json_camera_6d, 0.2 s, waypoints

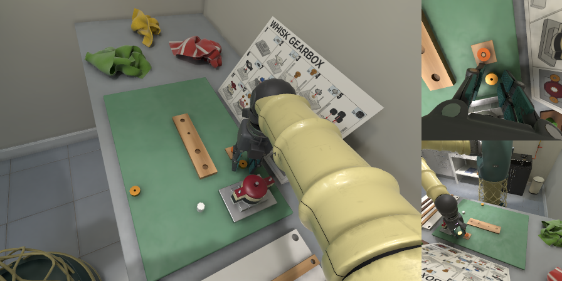R 94 60 599, -12 59 80, 99 15 3, 36. Base. Camera 1361, 12 -59 -80
{"arm": {"position": [0.094, 0.060, 0.599], "rotation": [0.101, -0.793, 0.601, 0.988, 0.152, 0.034], "gripper": 0.036}, "base": [0.000, 0.000, 0.000]}

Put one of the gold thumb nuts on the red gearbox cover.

{"arm": {"position": [0.093, 0.059, 0.600], "rotation": [0.101, -0.793, 0.601, 0.988, 0.151, 0.033], "gripper": 0.026}, "base": [0.000, 0.000, 0.000]}
